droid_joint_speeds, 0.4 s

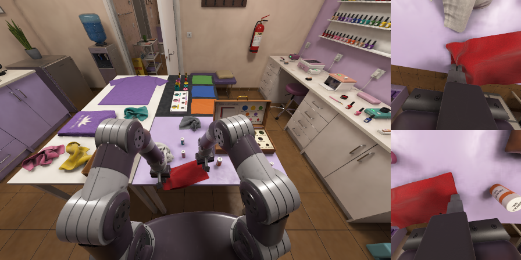R joints -17 22 40 91 -1 28 7, 417 -82 823, 0 0 -100, 18 -98 0, 0. L joints -7 15 42 109 0 15 4, 353 151 814, -1 0 -100, -6 -100 0, 2. Torso joints 654. Base. Camera 23 -5 1533, 70 -4 -71, -6 -100 0

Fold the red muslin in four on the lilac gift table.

[-0.02, 0.04, 0.01, -0.02, 0.00, -0.02, 0.02, 1.00, 0.00, 0.00, 0.00, 0.00, 0.00, 0.00, 0.00, 1.00, 0.000, 0.000, 0.000, 0.000]
